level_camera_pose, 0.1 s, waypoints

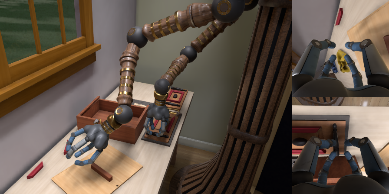R 94 801 1117, -5 100 -1, -89 -5 -45, 45, tips 0 -32 178, 32 0 178, 1 33 178, -34 -1 178. L -281 720 802, -74 62 -25, 22 59 78, 50, tips 0 35 179, 35 0 178, 0 -34 179, -34 0 179. Base. Camera 867, 2 46 89, 100 -5 0
R524700529495600499411495455045t500500500i500500500m500500500r500500500 L430680450426562475522559578050t500500500i500500500m500500500r500500500 B500500500

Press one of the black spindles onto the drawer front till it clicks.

R525700528493600498411493455047t500499501i501500501m499501501r500501501 L429680450426562475523559578050
